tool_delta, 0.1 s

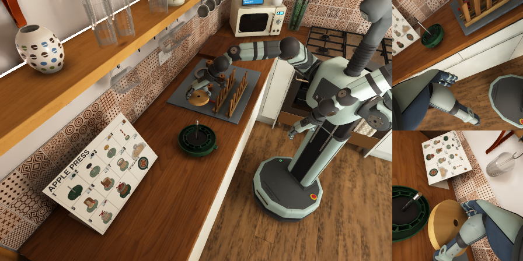R 4 700 837, -4 100 5, -99 -3 -16, 81, tips 13 -17 99, 18 94 101, 3 92 105, -10 87 102. L 490 781 675, 38 92 13, 93 -37 -6, 81, tips 13 10 103, 18 -89 104, 3 -89 105, -11 -90 102. Base. Camera 941, -1 75 66, 100 1 0

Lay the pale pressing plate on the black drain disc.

R554514509499500489500t497505502i500494503m500493501r500498501 L500500500 B500500500
